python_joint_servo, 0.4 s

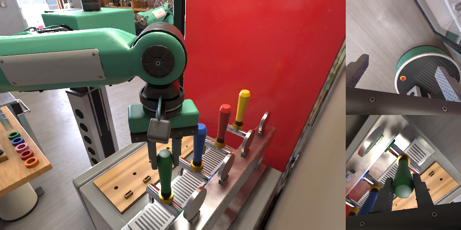R joints 107 56 -101 84 -81 94 -102, 640 -422 1151, 0 0 -100, -78 -62 0, 31. L joints 40 100 -92 130 -122 46 -109, 245 481 832, 1 -1 -100, 48 -88 1, 110. Torso joints 702. Base. Camera 780 -649 1431, -39 74 -55, 88 47 -1
right.servo_j([1.873, 0.980, -1.765, 1.458, -1.411, 1.647, -1.778])
right.gripper.move(0.031)
left.servo_j([0.691, 1.753, -1.598, 2.268, -2.138, 0.806, -1.897])
left.gripper.move(0.110)
torso.move(0.702)
base.move(0.000, 0.000, 0.000)

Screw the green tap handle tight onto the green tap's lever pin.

right.servo_j([1.899, 0.975, -1.811, 1.458, -1.400, 1.630, -0.911])
right.gripper.move(0.000)
left.servo_j([0.691, 1.754, -1.597, 2.270, -2.136, 0.808, -1.897])
